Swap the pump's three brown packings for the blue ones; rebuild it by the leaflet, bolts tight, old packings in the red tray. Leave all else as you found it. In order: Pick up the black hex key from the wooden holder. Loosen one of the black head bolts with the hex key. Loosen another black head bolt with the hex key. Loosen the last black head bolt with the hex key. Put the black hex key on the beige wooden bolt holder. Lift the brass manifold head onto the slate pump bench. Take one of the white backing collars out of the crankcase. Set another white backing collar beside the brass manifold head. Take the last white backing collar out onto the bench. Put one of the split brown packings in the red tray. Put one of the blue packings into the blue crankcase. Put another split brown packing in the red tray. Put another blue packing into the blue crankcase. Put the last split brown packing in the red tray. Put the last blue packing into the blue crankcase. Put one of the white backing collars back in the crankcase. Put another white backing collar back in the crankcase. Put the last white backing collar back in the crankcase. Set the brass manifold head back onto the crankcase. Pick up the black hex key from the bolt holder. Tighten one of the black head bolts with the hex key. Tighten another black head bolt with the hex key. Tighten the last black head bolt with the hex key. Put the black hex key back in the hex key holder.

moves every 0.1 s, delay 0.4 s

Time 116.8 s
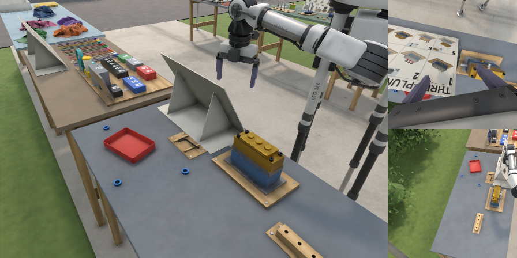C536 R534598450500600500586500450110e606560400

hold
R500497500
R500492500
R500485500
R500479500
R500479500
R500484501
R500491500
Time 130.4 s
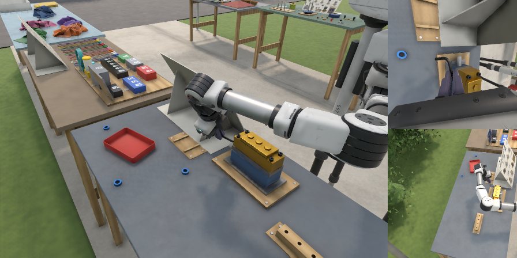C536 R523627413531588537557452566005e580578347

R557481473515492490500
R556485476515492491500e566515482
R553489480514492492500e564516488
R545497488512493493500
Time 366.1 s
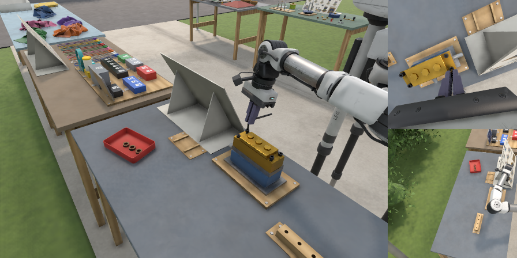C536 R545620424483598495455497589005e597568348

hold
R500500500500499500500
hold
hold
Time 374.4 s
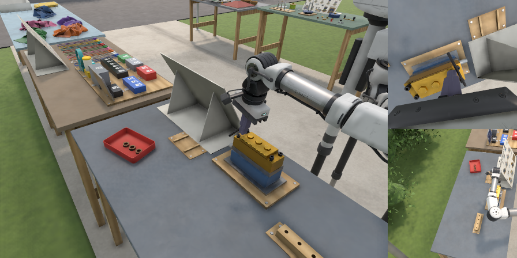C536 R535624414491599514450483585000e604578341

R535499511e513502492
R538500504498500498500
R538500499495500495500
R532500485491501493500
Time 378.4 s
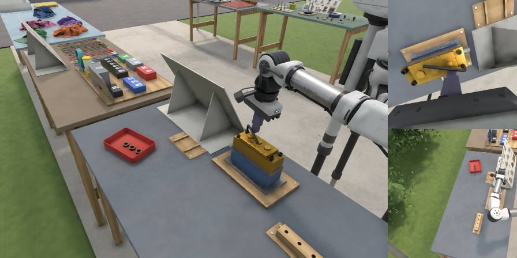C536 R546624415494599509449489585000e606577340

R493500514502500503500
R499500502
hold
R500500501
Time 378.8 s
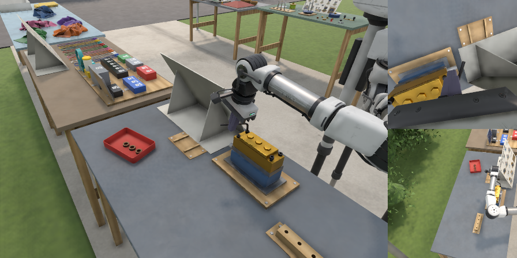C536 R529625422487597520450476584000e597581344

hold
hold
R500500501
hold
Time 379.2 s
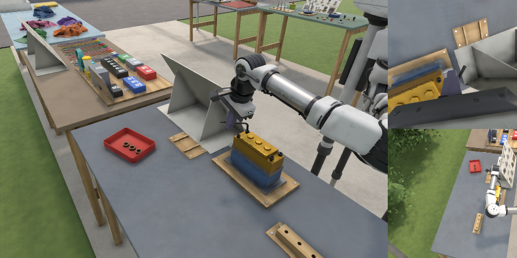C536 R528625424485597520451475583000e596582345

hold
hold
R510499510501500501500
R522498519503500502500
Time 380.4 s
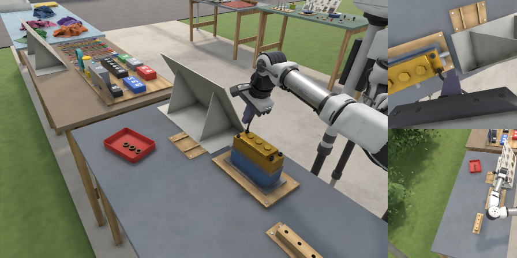C536 R544625431485597521451474583000e600581343

R459501473501500500500
R447502490506500504500
R450502517509500507500e475518510
R465501537509500507500
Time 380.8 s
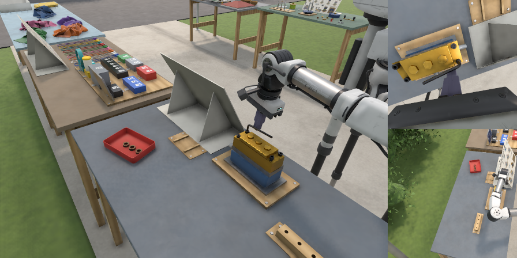C536 R550625419493599509449488585000e605576341

R491500542507500506500
R514499533505500504500
R529498520503500503500
R533499512
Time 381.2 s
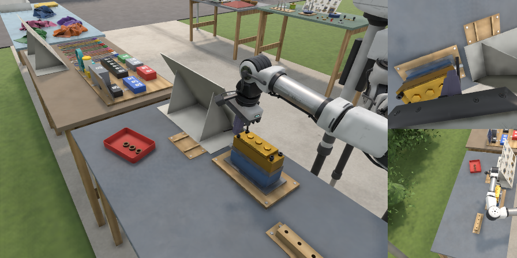C536 R531625418489598517450479584000e601581342

R527500512499500500500
R521500514497500497500
R519500514493500495500
R520501511491500494500
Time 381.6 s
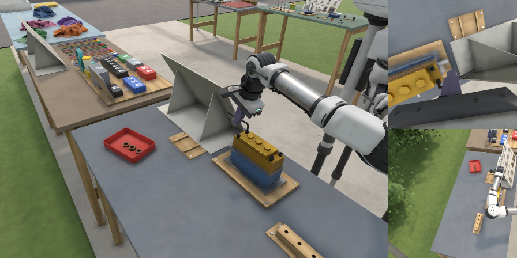C536 R537625430483596523451472583000e597582344

R514501506494500495500
hold
hold
R500500500
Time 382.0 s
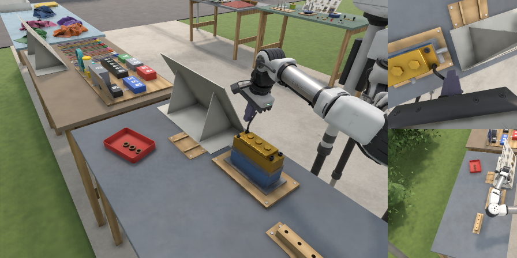C536 R546625435487598517450479584000e596578345

hold
hold
hold
R512501499496500497500
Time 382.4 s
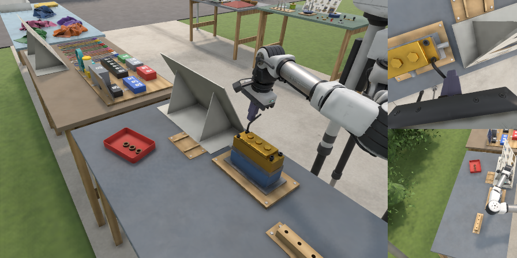C536 R548625436491599513449484585000e594575348

R524501497492500495500e498491503
R531501491491501494500
R529501484493501495500
R522501474495500496500
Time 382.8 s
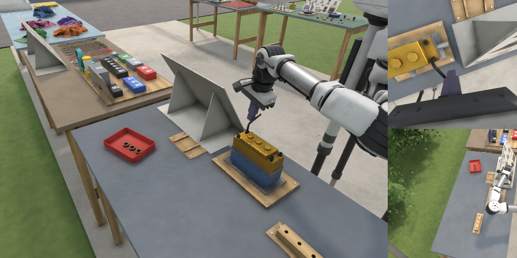C536 R548625436491599513449484585000e594575348

R513500466497499497500
R503500463498500498500
R497500463
R492500465
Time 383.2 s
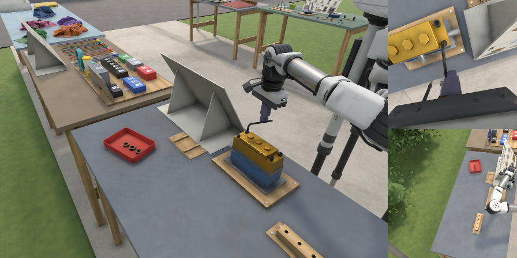C536 R560626432498600503449497586000e595572348

R488501468
R484501471
R483501475
R482501480e501503499
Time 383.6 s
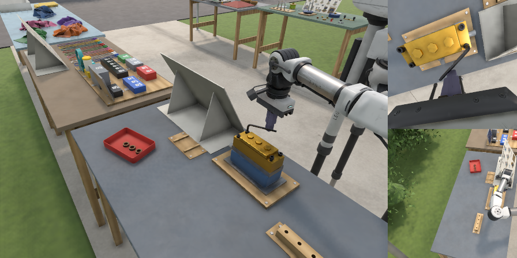C536 R560626419500600501450499587000e606573342

R483501485e498504500
R486501488
hold
hold
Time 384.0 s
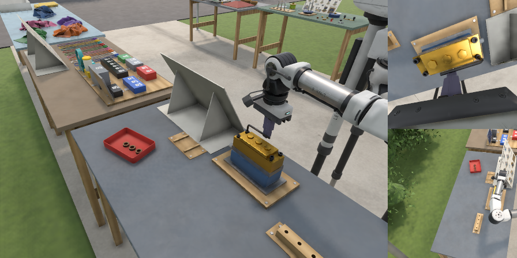C536 R556626411501600502450499587000e610575339

hold
R498501498
R504500501
R508492504
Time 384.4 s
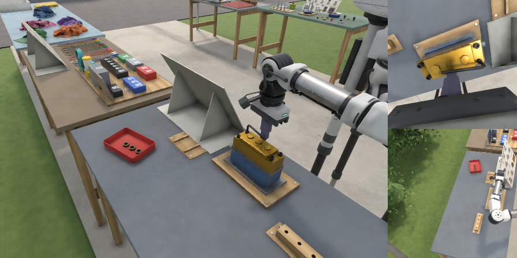C536 R554626409502600502450500587000e610577339

R508484507499502501532
R502484509500512502500
R494490509501525502500
R489496510501536502500
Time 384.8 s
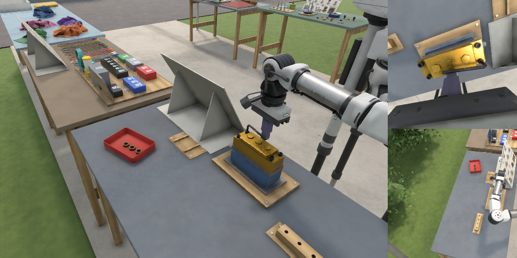C536 R555626409501600501449500586000e610576339

R488499511501542503500
R487500512501544503500
R487500511501544504500
R487500512501544504500e487505507
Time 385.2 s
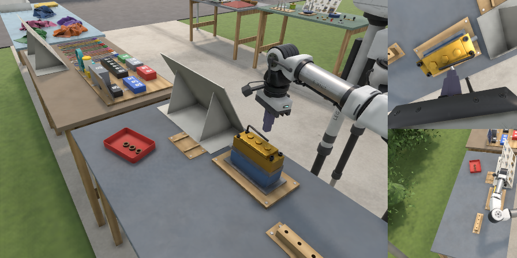C536 R555620412499600501470499595005e609575340

R488500512501544503500e490499506
R488499512501542503500e489502506
R489499511501538503500e488510505
R492500508501529503500e489510506
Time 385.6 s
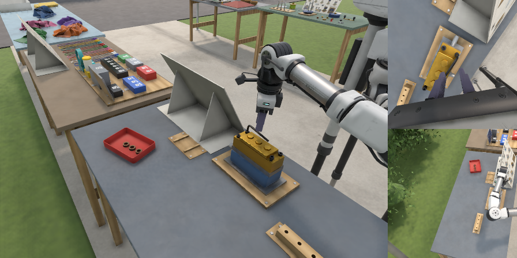C536 R550620417495600504531498595032e602580342

R495500505500520502500e493508503
R498500502500510501500
R499500501
hold
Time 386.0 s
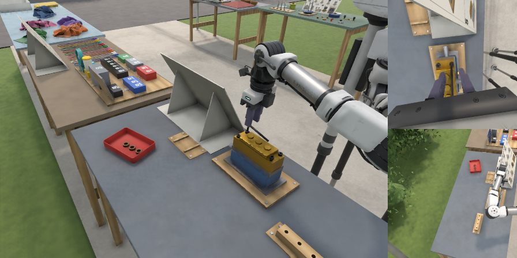C536 R545620422494600508577499564032e598582344

hold
hold
hold
hold
hold
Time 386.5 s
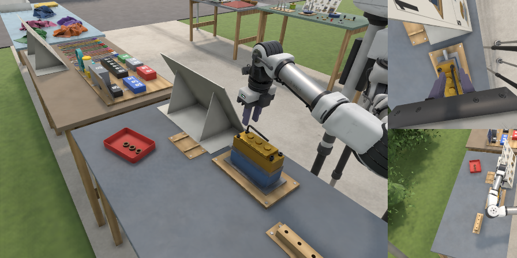C536 R545620423494599509584500554032e596584345

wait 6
R500505500499501500500
R500509499
R500512499499501499500
R500510499499501499468
R500507500
hold
hold
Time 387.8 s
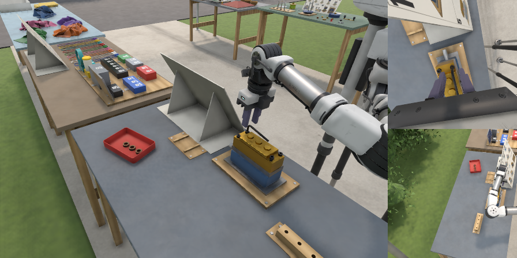C536 R545622423494600508585500553032e596585345

hold
hold
hold
hold
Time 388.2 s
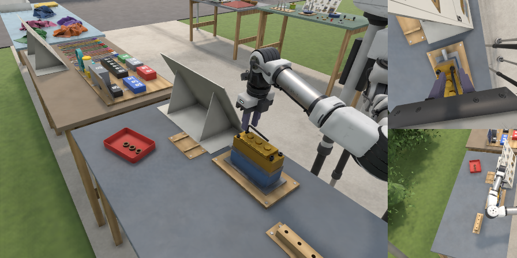C536 R545624422495600507585500553028e595586345

hold
R499499500498500499500
R499498501496500498500
R499498501495500497500e491486509
R499497501495500497500e494480508
R499493501497500498500e499476506
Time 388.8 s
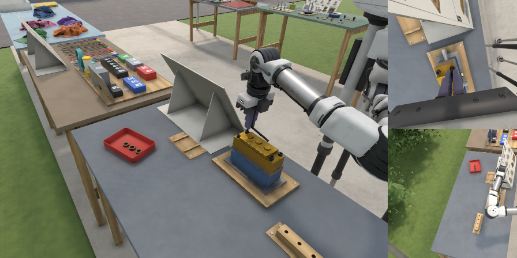C536 R545624422495600507585500553005e595586345

R500488500499499500500e503479503
R502485496500491500500
R503487491500481500500
R505491486500469500500
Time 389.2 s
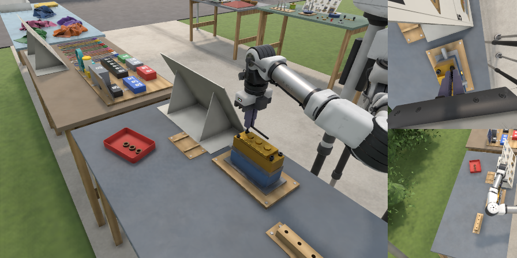C536 R544624423500600501585500553005e593581348

R507496482500461500500
R508498480500456500500
R508499480500455499500e522490491
R508498480500454499500e520496491
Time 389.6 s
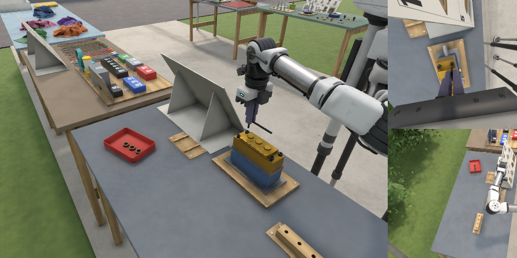C536 R545619421500600500578500563005e595573348

R507498480500454500500e521495491
R507498479499454500500
R508499479499455500500
R508499480500455500500
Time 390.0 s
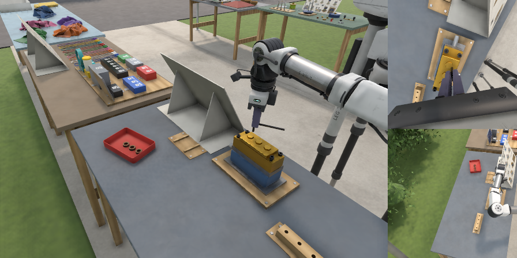C536 R548617414500600500530500595005e604568344

R507499480500455500500e523494494
R508498480500454500500e520502493
R508498480500455500500e517508492
R507498480500457500500e520501494
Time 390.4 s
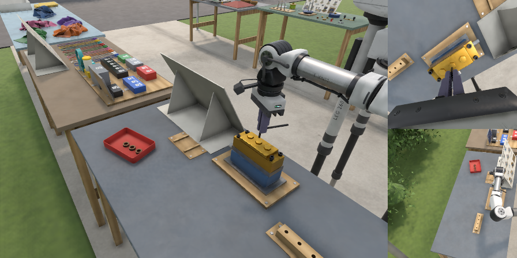C536 R551617405500600500467500594005e613564341

R506499482500461499500e519493498
R505499486499469499500e514492500
R503499491499479500500e508500498
R501500496500489500500e503505497
